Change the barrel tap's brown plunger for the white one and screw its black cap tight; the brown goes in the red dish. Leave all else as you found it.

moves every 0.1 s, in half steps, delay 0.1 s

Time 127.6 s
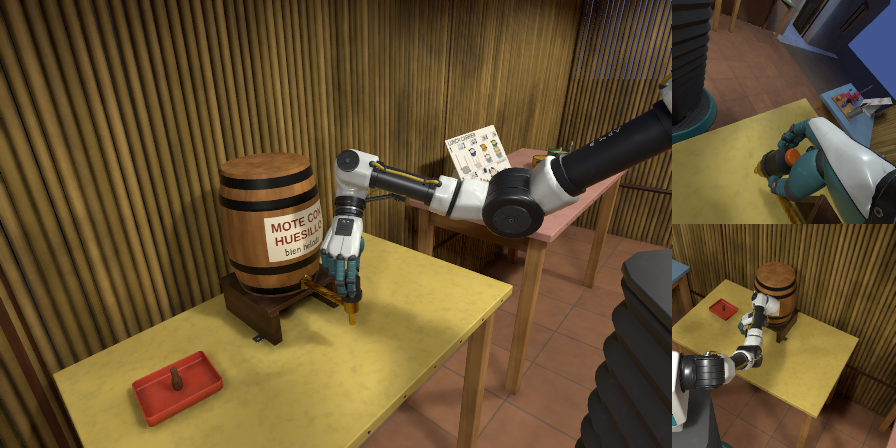C523 R505607422500600500471500404041t515519624i524574625m507575625r490540566l479539559e576560406

R504496499500502500500t500498500
R503496497501504502500t500506499i500498500m500498500r500500501
R504498499500518500500t502522495i499492498m499493497r500500498l500501498
R502498499500536500500t504534489i498486496m499487495r500500497l500500497
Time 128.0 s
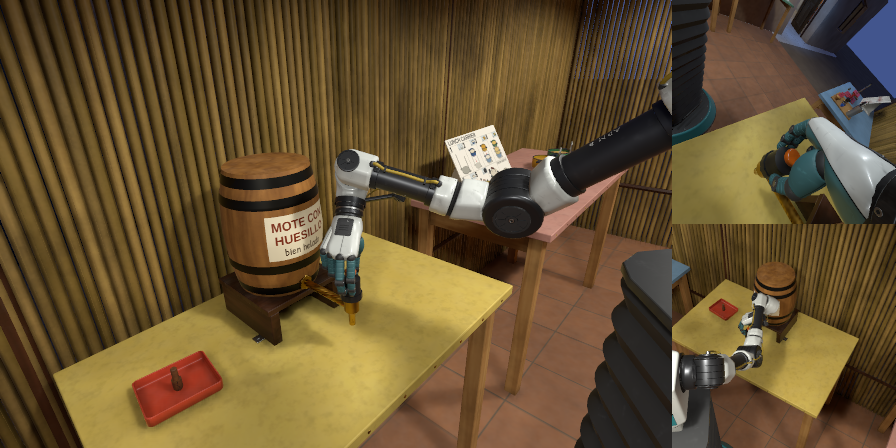C523 R505607421500600500469500405035t515521624i524571625m507571625r491540566l479539559e577561406

R502496499500568500500t504534488i498485496m499485495r500500497
R501496497503594501500t504535487i498482495m500483494r500500497l500500498
R501498497501610502500i498481495r500500497l501501498
R500498496501614502500t504533488r500500497l501501498
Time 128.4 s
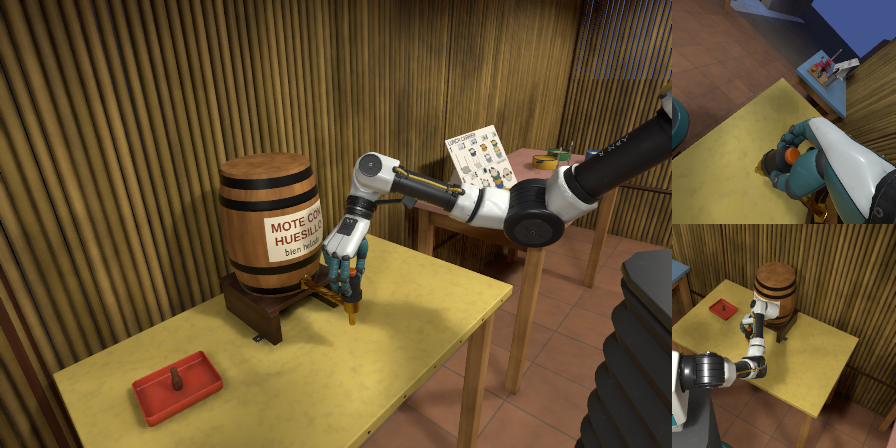C523 R505607422501600500432501427031t515525624i524571625m506571625r491540563l479539556e590568408

R500498496500616500500t503530489i497483496m500484495r499500497l500501498
R501498497500614500500t503527491i497485496m499486496r499500497l500500498
R499498498502614499500t503524492i498487496m499488496l500500498
R499498498502614499500t503522494i498488497m500489497r500501498l500501498
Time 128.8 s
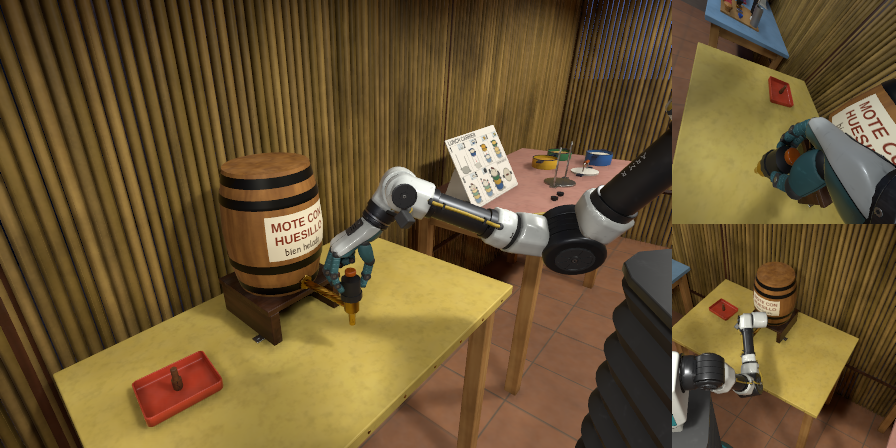C523 R505607421501600499400501497031t515525624i524571625m506571625r490540559l479540553e601578399

R501498497502614499500t502520494i498489497m500490497
R502498499502616499500t502519495i498490498m500491497l500501499
R502498499503614497500t501519495r500501499
R502498499503614497500t501521494i498489497m500490497
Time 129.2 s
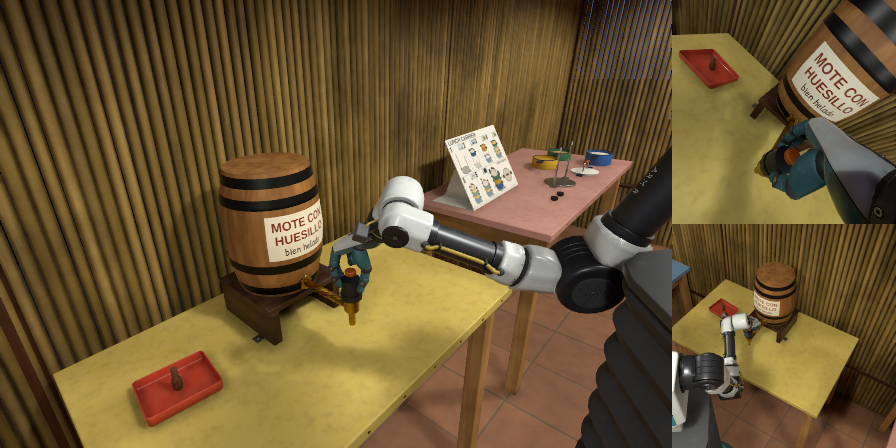C523 R505607421500600499428501569032t516524624i524571625m506571625r490541557l478541552e595582379

R502498499502614499500t500523493i498487497r500502499
R502498499502614499500t501525492m500489496
R502498499502614499500t501526492i498487497m500488496
R502496499502608499500t501527492
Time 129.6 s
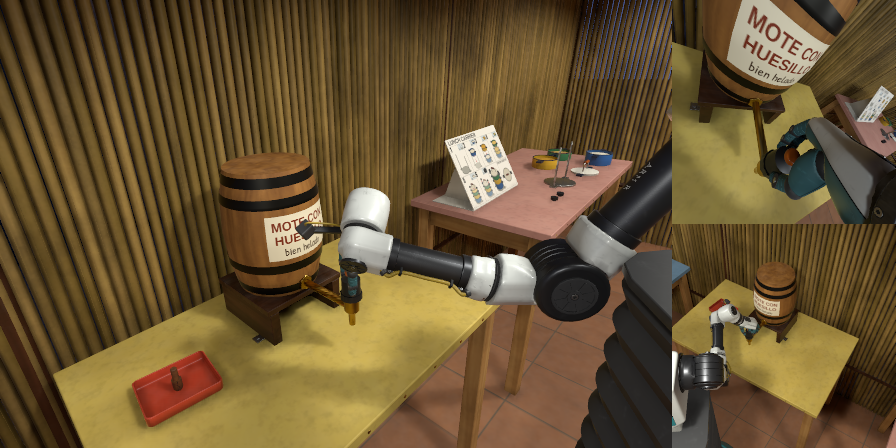C523 R504607421500600499499501600032t516524624i524570625m506570625r490542556l478542551e579576371

R504496499502570499500
Rt501526492m500489496
Rt502525492
R504496499500500500500
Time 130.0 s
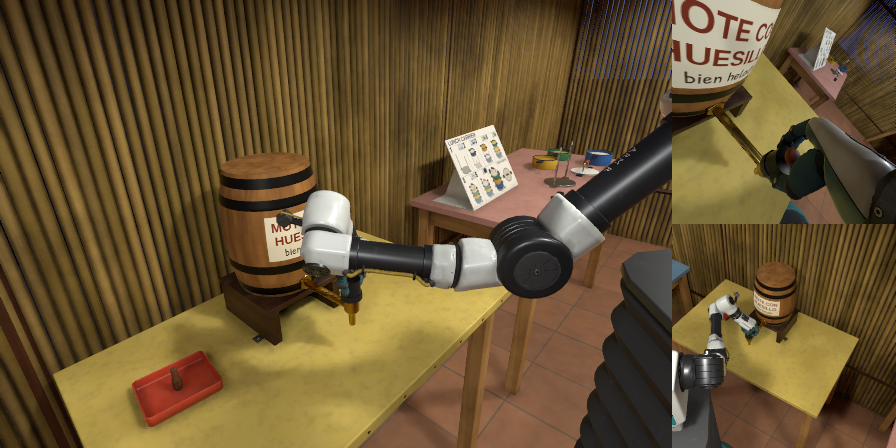C523 R504607421500600501548499588032t515524624i524570625m506570625r490543556l478542551e568567372

Rt502524493i499489497m500490497
Rt501523493
R501496497
hold
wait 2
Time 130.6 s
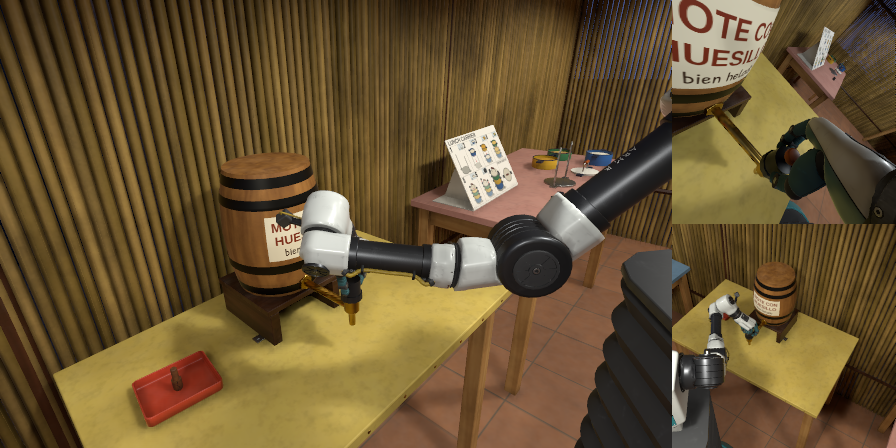C523 R504607421501600501549499587032t515524624i524570625m506570625r490543556l478542551e567567372

R501496497500500500500
hold
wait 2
R504496499500498500500t501516496i498492498m500492497
R504496500498490501500t500505499i500498499m500498499
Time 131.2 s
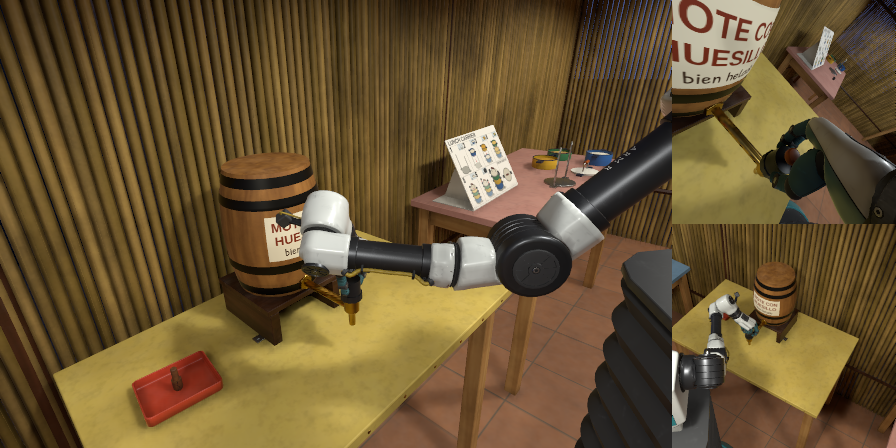C523 R504607421501600501549499587032t515524624i524570625m506571625r490543556l478542551e567567372

R503498501498452501500t500499500i500501500m500501500
R502498499500410500500t499497500i500503500m500504500
R504498499501386502500t500495500i500506500m500506500
R504496499501380502500t499493500i500507500m500507500r500497503l500500503
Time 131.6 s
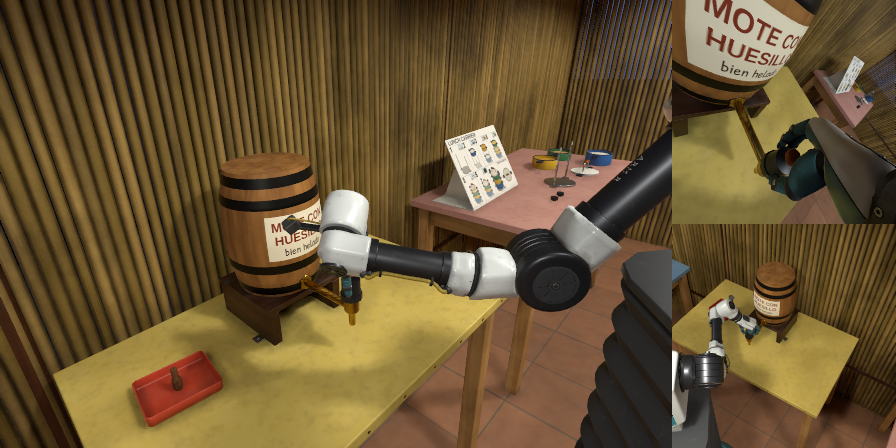C523 R504607421501600500510500599038t516520624i524573625m506573625r490543556l478542551e574573371

R502496499501378502500i500504500m500504500r500498506l500499504
R501496497500378500500t500497500l501498506
R500496496500380500500t500499500r500500503
R499496496499380503500t500501500r500500502l500500502
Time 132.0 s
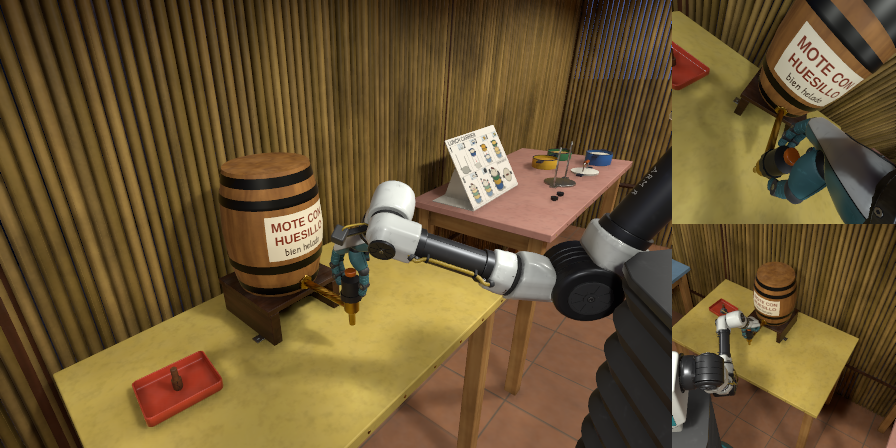C523 R505608422502600500433501574049t515515624i524578625m506578625r490540562l479540556e591582376

R499496496499380503500r500500502l500500502
R501494497499382503500r500500502
R501494497498384501500r500500502
R501494497496386501500r500500502l500499501
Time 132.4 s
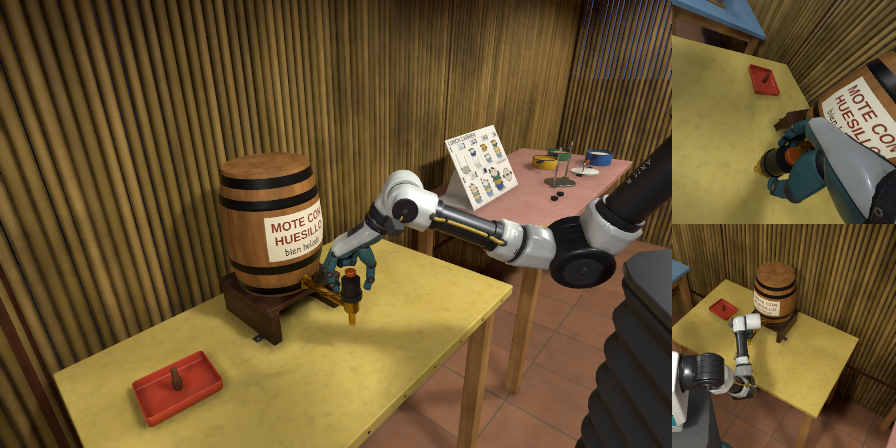C523 R505608422501600501400501501048t515515624i524578625m506578625r490540564l479540559e601580394

R499494496496388501500
R499494496496386501500
R499494496498386501500
R499494498498388501500
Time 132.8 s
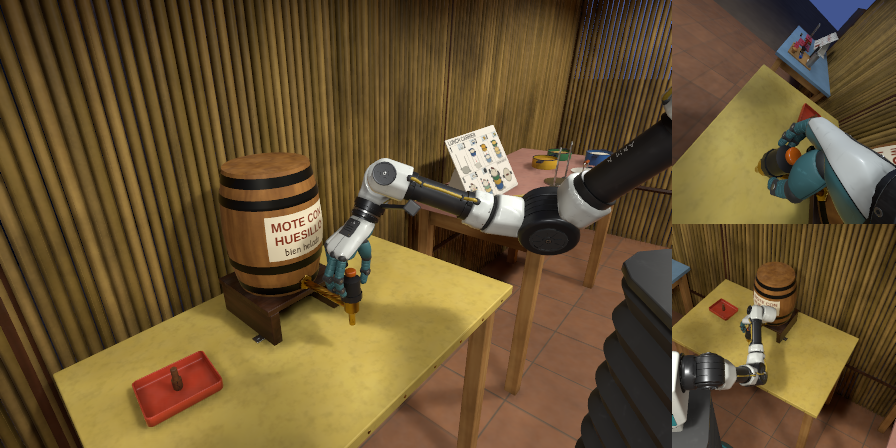C523 R505608422501600501429501430048t515515624i524578625m506578625r490540566l478539560e593570407

R500494496498412501500
R500492494497452499500
hold
hold
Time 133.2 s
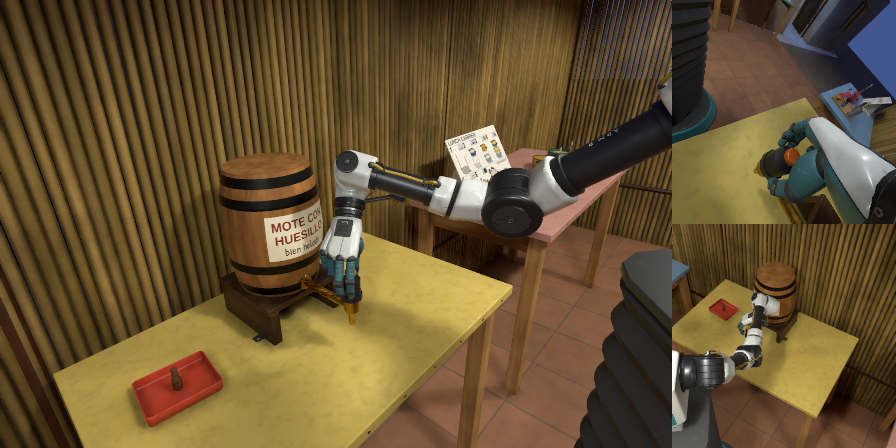C523 R504607422501600500471500404048t515515624i524578625m506578625r490540566l478539560e576560406

R504496499
Rt500506500i500494500m500494500
Rt500504500i499499500m500499500
R501496497501502502500t501515497i499493499m500493498r500500498l501500498
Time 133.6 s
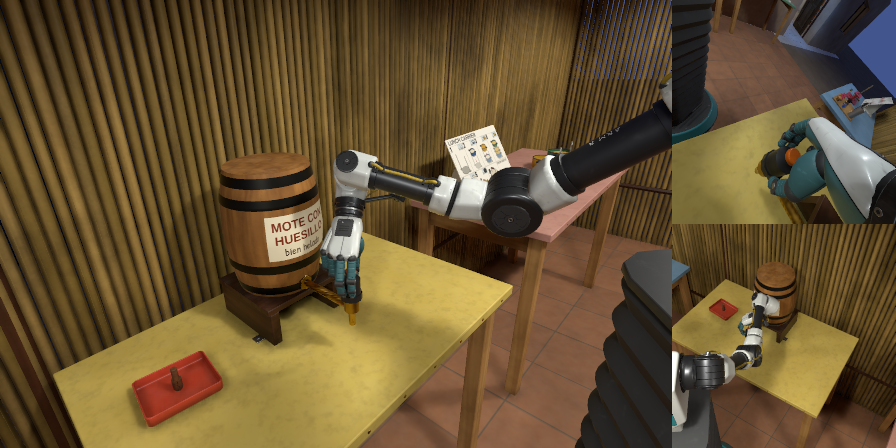C523 R505607422501600500471500404042t515518624i524575625m506575625r490540566l478539560e576560406

Rt500504500i500496500m500495500r500500501l501500500
Rt500498501m500496501r500500501
R503496497500502500500t500505499i500498500m500499500r500500501
R503496497500506500500t502521494i499492498m500493497r500500497l500500498
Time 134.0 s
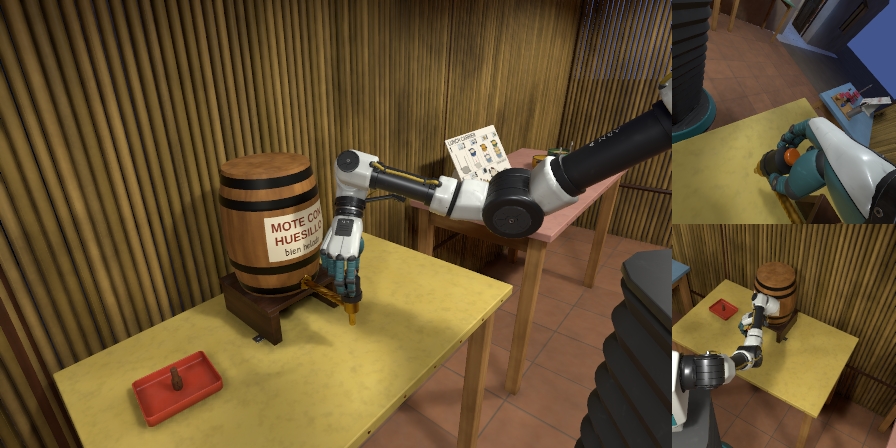C523 R504607422500600500470500405036t515521625i524572625m506572625r490540566l479539560e577560406

R504496499500518500500t503533488i498485496m500486494
R501496497500536500500t504533488i498484496m500485495r500500497l501500497
R501496497500566500500t504533488i498482495m499483494r500500497l501500497
R501496497500594500500t504533488
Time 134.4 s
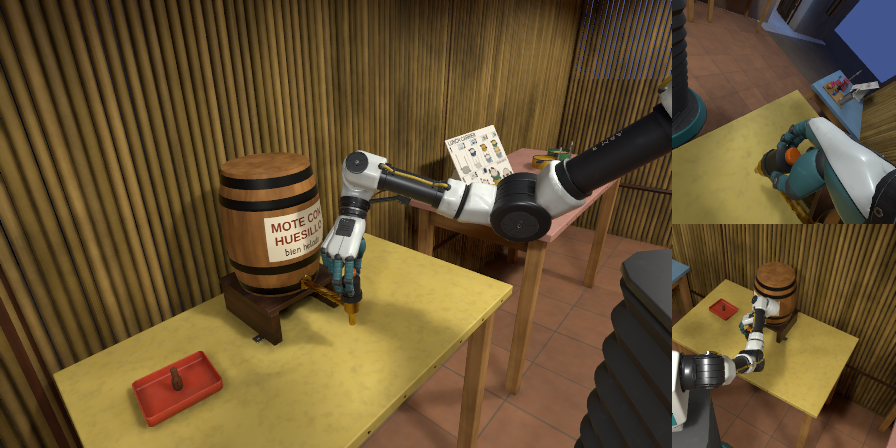C523 R505607422501600500453501412031t515525624i524571625m506571624r491540563l479539557e581563407

R503496497501610502500r500500497l500500498
R501496497501614502500t504531489i497484496m500485495r500500497l500500498
R501498497500614500500t503529490i497485496m501486496l500500498
R499498498500616500500t503527491m501487496r499501498l500501498
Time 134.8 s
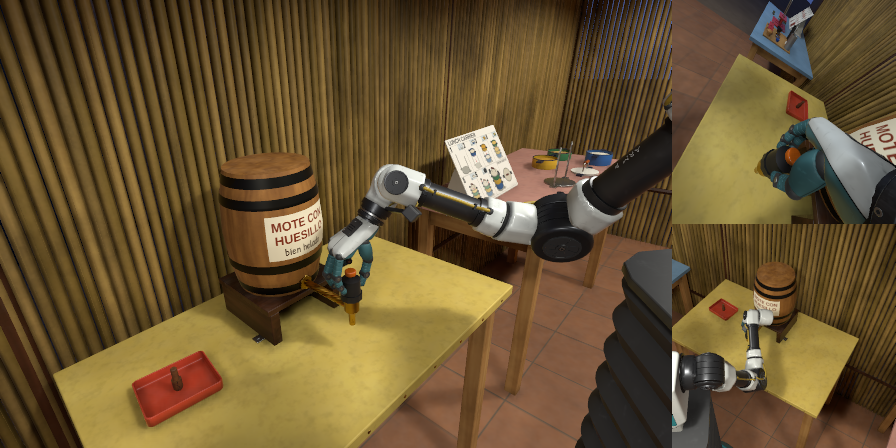C523 R505607422500600500405501467031t515525624i524571625m505571624r491540559l479539554e598573406

R499498498500614500500t502526492i498486497r499501498
R499498498500614500500t502525492m500488496l500501499
R499498498502616499500t502524493i498487497r500501499l500501499
R499498498502616499500t502523493i498488497m499489497
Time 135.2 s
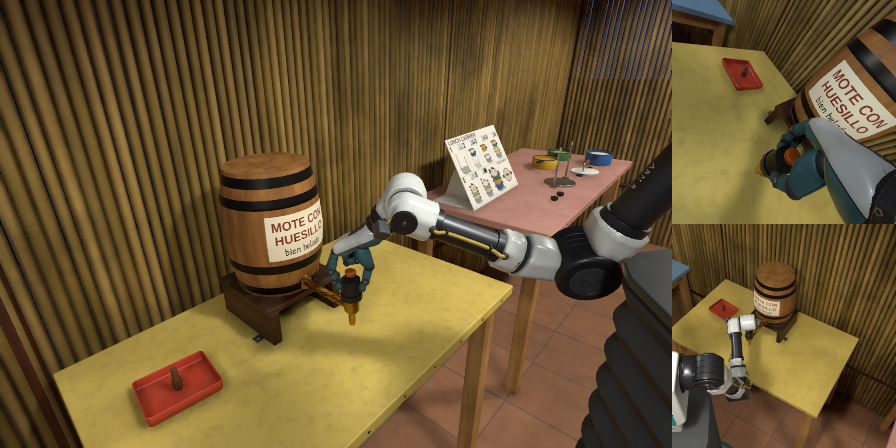C523 R505607421500600499411500545032t515524624i524571625m506571625r490541557l479540552e600582389

R502498499501614497500t502522494r500501499l500501499
R502498499501614497500i498489497m500490497r500501499l500501499
R502498499501614497500t502521494m500491497r500501499
R502498499501614497500i498490497r500501499
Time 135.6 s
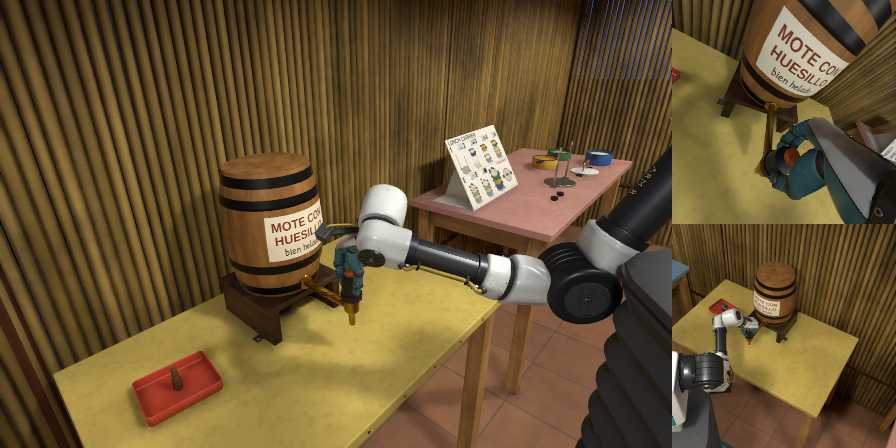C523 R504608421499600499470500595032t515524624i524570625m506570625r490542556l478542551e588580373

R502498499501614497500t502523493i498489497
R502496499501608497500t502525492i498488497m500490496
R504496499502570499500t502528491i498487497m500489496
R504496499500530500500t503529491m500488496
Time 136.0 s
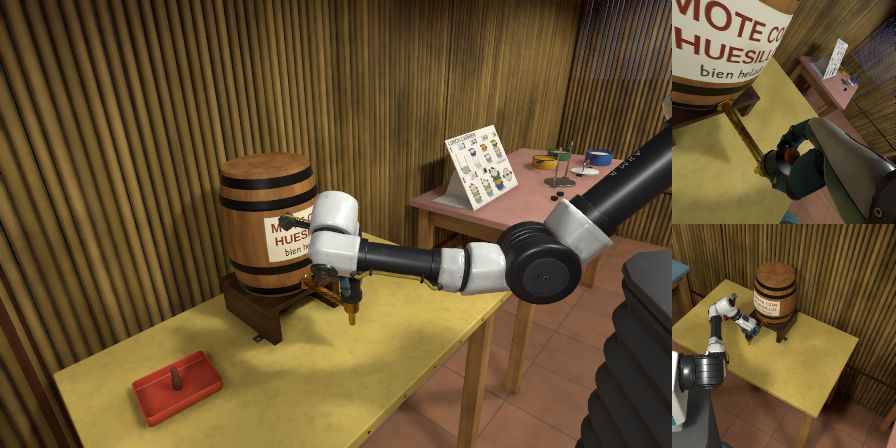C523 R504608421500600500544500590032t515524624i524570625m505570625r490543555l478542551e571570371

Ri498486496
Rt503528491
Rt502527491i498487496m500489496
R501496497500500500500
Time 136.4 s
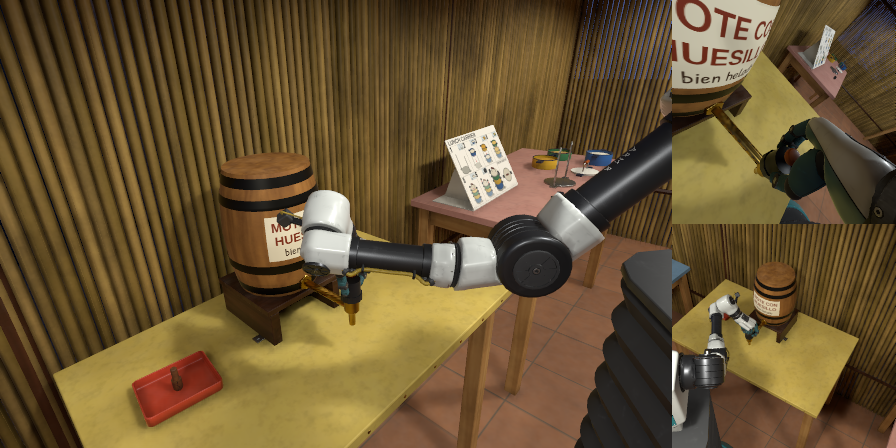C523 R504608421500600500549500587031t516524624i524570625m505570625r490543555l478542551e568567372

hold
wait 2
R501496497500500500500
hold
hold
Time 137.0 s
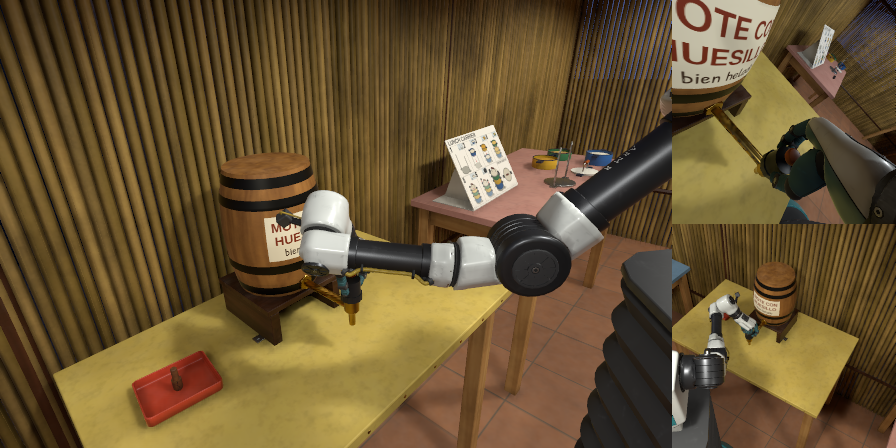C523 R504608421501600500550500587031t515524624i524570625m505570625r490543555l478542551e567567372

hold
R504496499501498502500t501518495i499491498m501492498
R504496500501488502500t500505499i500497499m500498499
R504496499500450500500t500499500i500501500m500501500
R502498499500410500500t500497500i500504500m500503500
